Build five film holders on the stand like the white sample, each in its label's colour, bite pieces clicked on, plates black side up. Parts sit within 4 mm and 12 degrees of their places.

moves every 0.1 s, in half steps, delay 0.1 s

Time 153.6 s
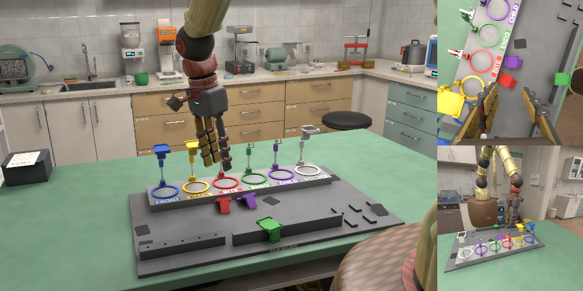C520 R497586461515599505549496413047e529449392

R527516503501566499500
R527516503501564499500
R527514506503564497500
R526514505501564496500
R527516506501564496500
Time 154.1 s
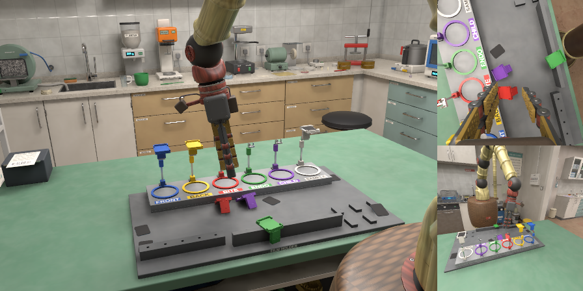C520 R503590462517598497499497400047e530452396

R526518510500564497500
R526520510500566497500
R524520512500566497500
R524522512500564497500
R523526513500564497500
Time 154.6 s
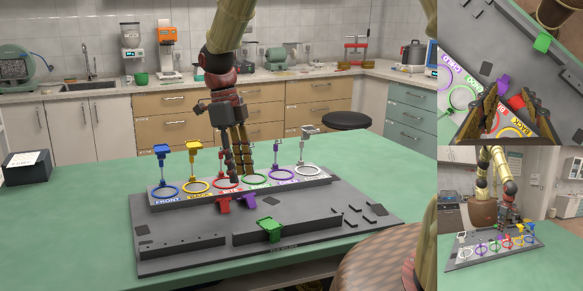C520 R509597465515598486440498420047e534459405

R523532513498560496500
R522536512499552499500
R516532507499532501500
R508524500
hold
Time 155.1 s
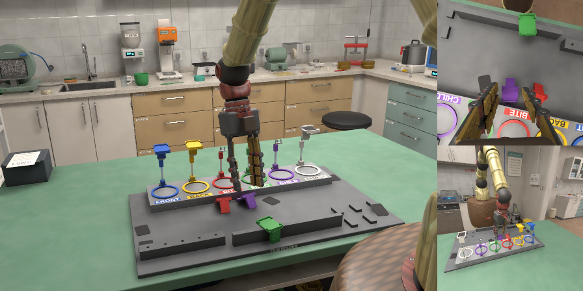C520 R513605468509597479413497451047e536465411

hold
R500496497
hold
hold
hold
